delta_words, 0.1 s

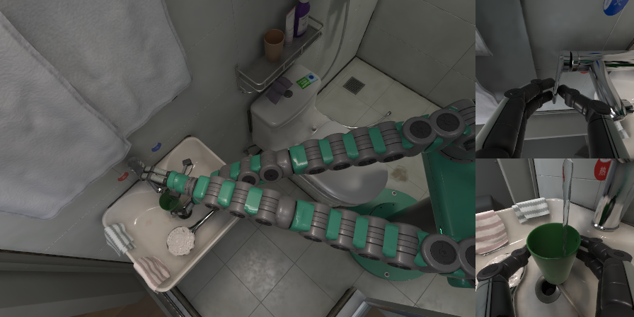R -333 1018 257, -91 34 -22, -24 0 97, 63, tips 0 -41 145, 12 40 147, -12 38 147. L -361 822 291, -96 7 28, 5 100 -8, 4, tips 0 13 145, 12 -8 146, -12 -8 146. Camera 1870, -8 92 38, 100 9 0

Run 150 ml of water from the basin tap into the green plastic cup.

R right 0 close 15t500523495i500480497m500481496 L up 1 close 4t500489496i500506497m500507497
